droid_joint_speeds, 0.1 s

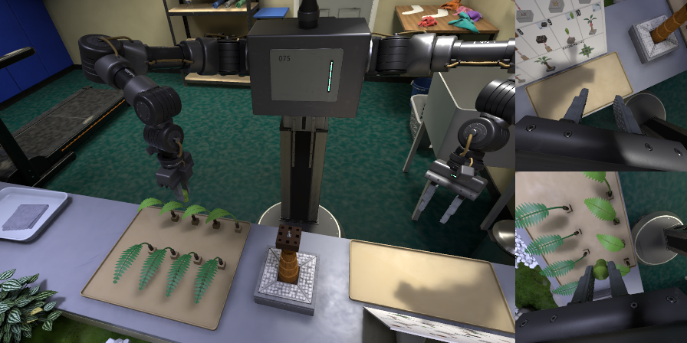R joints 112 47 -118 117 -73 8 -102, 466 -332 256, 0 -1 -100, -98 18 0, 23. L joints 117 67 -122 127 -55 -3 -72, 473 345 273, 32 -27 -91, -64 -77 0, 43. Torso joints 776. Base. Camera 993 24 845, -73 -17 -66, -17 98 -7

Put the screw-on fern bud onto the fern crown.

[0.04, -0.63, -0.01, -0.26, 0.21, 0.20, -0.53, 1.00, -0.02, 0.00, -0.01, -0.01, 0.02, -0.01, -0.01, 0.61, 0.006, 0.000, 0.000, 0.00]
